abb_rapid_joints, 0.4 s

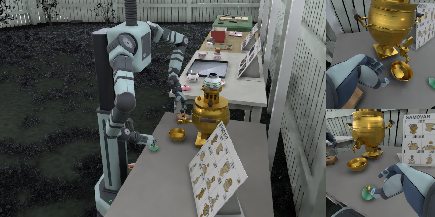R joints 40 51 24 95 -73 3 -66, 208 -196 763, 0 76 -65, 100 0 0, 24, tips 13 14 104, 13 65 105, 5 37 62, -8 34 56. L joints 64 54 39 119 -29 22 -53, 293 100 822, -18 -73 -66, -96 0 26, 23, tips 12 -21 104, 17 -57 106, 3 -57 105, -10 -58 102. Torso joints 828. Base. Camera 627 -1477 1611, -24 87 -44, 96 26 0
T_ROB_R: MoveAbsJ [39.8,51.2,24.5,95.2,-73.2,2.6,-65.6], vmax, fine, tool0;
T_ROB_R: g_MoveTo 23.8;
T_ROB_R: Set_thumb [12.9,14.2,104.4];
T_ROB_R: Set_index [12.7,64.6,105.3];
T_ROB_R: Set_middle [5.3,36.6,62.3];
T_ROB_R: Set_ring [-8.4,33.8,55.7];
T_ROB_L: MoveAbsJ [64.0,54.2,38.6,119.4,-28.7,22.3,-52.9], vmax, fine, tool0;
T_ROB_L: g_MoveTo 23.4;
T_ROB_L: Set_thumb [12.5,-21.2,104.5];
T_ROB_L: Set_index [17.5,-57.4,105.7];
T_ROB_L: Set_middle [3.2,-57.0,105.1];
T_ROB_L: Set_ring [-10.3,-57.8,102.3];
Set_torso [827.6];
Set_base [0.0,0.0,0.0];

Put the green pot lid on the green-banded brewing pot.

T_ROB_R: MoveAbsJ [38.4,49.7,25.5,93.7,-73.2,3.6,-65.3], vmax, fine, tool0;
T_ROB_R: g_MoveTo 23.6;
T_ROB_R: Set_thumb [13.0,14.1,104.4];
T_ROB_R: Set_index [12.7,64.7,105.3];
T_ROB_R: Set_middle [6.0,36.6,62.2];
T_ROB_R: Set_ring [-8.4,33.1,55.5];
T_ROB_L: g_MoveTo 23.1;
T_ROB_L: Set_thumb [12.4,-21.3,104.5];
T_ROB_L: Set_index [17.6,-57.7,105.3];
T_ROB_L: Set_middle [3.4,-56.5,105.8];
Set_base [0.1,-0.1,0.0];
